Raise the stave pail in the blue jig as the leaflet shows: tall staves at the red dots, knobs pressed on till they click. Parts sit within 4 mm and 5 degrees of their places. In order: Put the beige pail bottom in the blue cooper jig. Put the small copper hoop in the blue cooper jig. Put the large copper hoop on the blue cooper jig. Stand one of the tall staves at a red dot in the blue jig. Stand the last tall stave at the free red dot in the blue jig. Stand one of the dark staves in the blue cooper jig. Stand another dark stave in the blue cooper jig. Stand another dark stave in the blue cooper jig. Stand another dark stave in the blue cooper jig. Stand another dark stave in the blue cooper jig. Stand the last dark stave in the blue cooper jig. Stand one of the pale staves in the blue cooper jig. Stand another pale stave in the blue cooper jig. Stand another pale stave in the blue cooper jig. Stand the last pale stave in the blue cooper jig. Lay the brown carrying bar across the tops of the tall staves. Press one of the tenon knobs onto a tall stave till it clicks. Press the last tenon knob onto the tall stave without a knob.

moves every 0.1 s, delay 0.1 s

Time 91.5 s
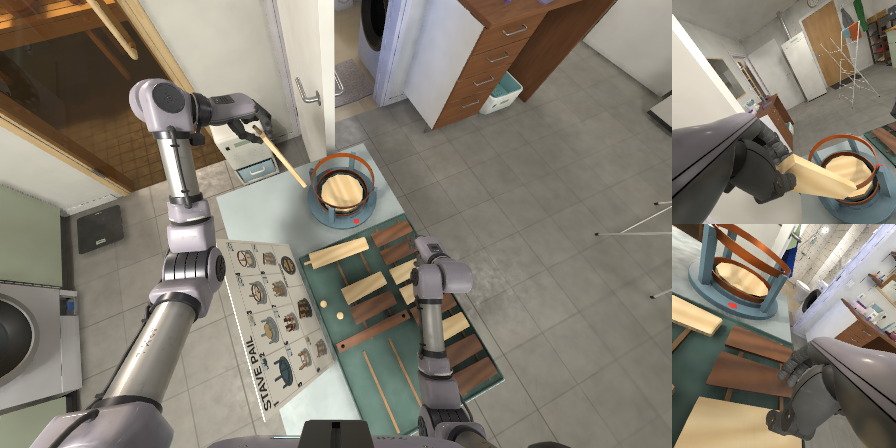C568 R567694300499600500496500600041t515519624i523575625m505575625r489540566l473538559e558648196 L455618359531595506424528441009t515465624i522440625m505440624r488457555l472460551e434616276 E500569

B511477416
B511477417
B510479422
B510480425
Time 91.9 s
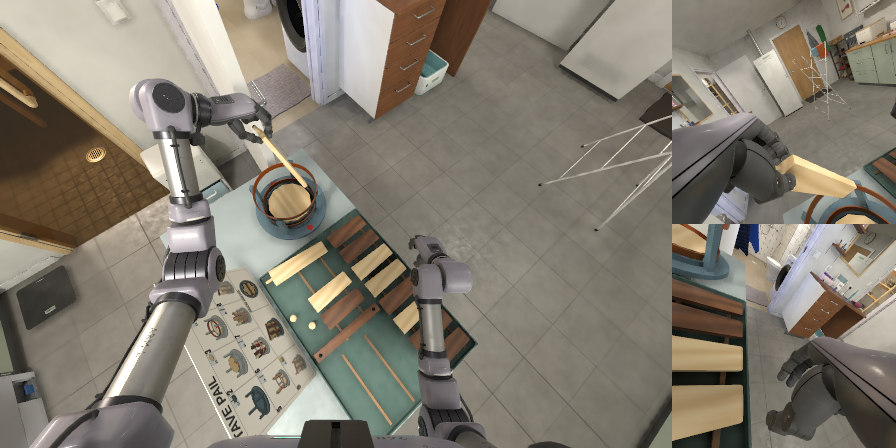C568 R567693300499600500496500600041t515519624i523575625m505575625r489540566l473538559e557648196 L455618359531595506424528441009t514465624i522441625m505440625r488457555l472460551e434616276 E500569

B510481430
B509482435
B508485443
B507487452
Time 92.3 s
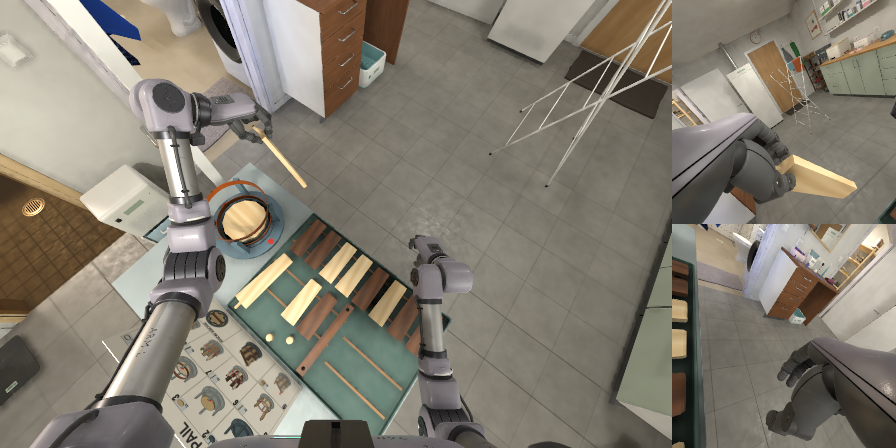C568 R567693300499600500496500600041t515519624i523575625m505575625r489540566l473538559e557648196 L455618359531595506424528441009t514465624i522441625m505440625r488457555l472460551e433616275 E500569

B506489459
B504492468
Lt503482493i499510496m500509496 B503494478
B502497488
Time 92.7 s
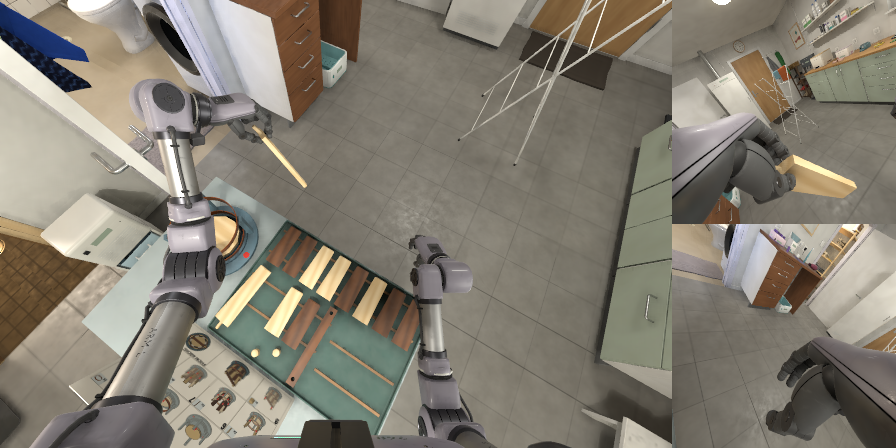C568 R567693300500600500496500600041t515519624i523575625m505575625r489540566l473538559e556648196 L455618359531595506424528441009t514465624i522441625m505440625r488457555l472460551e431616274 E500569

hold
hold
Lt502481493i499511496m500510496
Lt502480493
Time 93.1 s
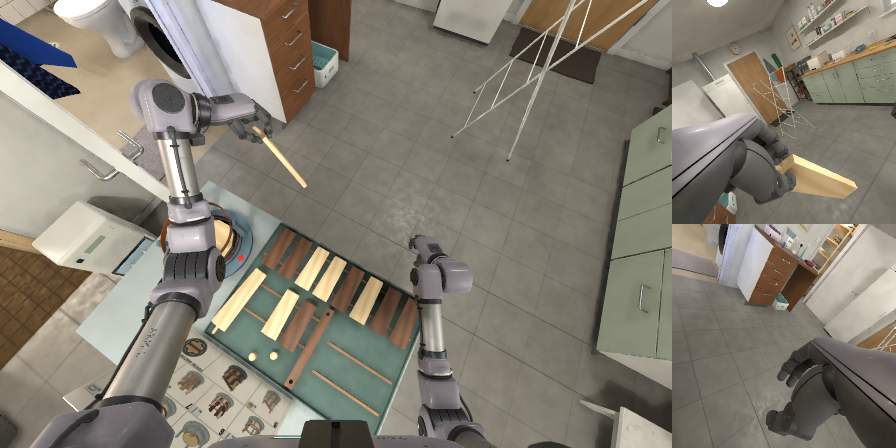C568 R567694300500600500496500600041t515519624i523575625m505575625r489540566l473538559e556648197 L455618359531595506424528441009t514465624i522441625m505440624r488457555l472460551e431616273 E500569

hold
hold
L494500497501501501500
L486501493503504502500t503481493m500509496
